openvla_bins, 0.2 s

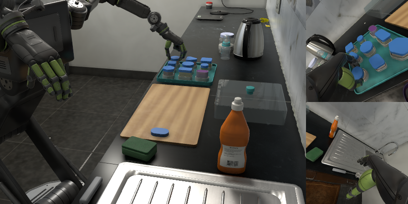R -245 -32 800, 2 90 43, 87 20 -46, 96, tips 15 -12 123, 21 106 124, 4 106 125, -13 107 122, -28 104 102. L 112 -225 1740, 3 90 43, -97 -8 24, 38, tips 15 -20 124, 23 -72 125, 6 -75 124, -10 -43 56, -22 -42 51. Base. Camera 602, -1 -90 -43

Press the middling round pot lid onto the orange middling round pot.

128 128 128 128 128 128 255 128 128 128 128 128 128 128 128 128 128 128 128 128 128 128 128 124 126 128 128 128 64 126 146 135 129 121 130 128 119 131 128 128 128 128 128 128 128 128 128
